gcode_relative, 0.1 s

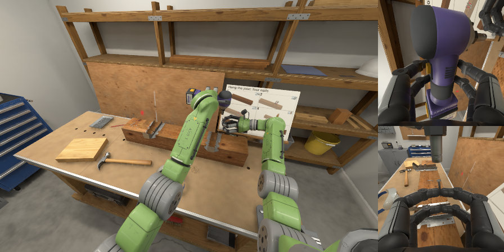R 713 -234 244, 48 83 -28, 87 -49 4, 0, tips 18 -8 131, 18 6 130, -18 6 130, -18 -6 130. L 737 -158 397, 89 -31 -34, -34 8 -94, 44, tips 19 36 146, 18 -24 145, -18 -25 146, -18 31 145. Base. Camera 124 -8 705, 78 -4 -62, -5 -100 0

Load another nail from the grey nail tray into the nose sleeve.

T1 G91 G1 X0.7 Y2.6 Z1.7
T2 G91 G1 X0.0 Y0.0 Z0.0 A0.0 B0.0 C0.0 S29.9
